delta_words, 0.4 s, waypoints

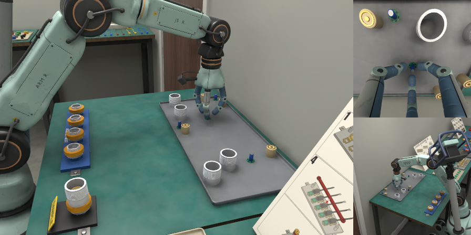R 101 413 836, -1 100 0, 26 0 97, 26, tips 0 -21 147, 18 11 146, -19 11 147. Base. Camera 444, 0 46 89, 100 0 0

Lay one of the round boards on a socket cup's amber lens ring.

R down 3 close 8t500500500i499499500m501500500 B500500500
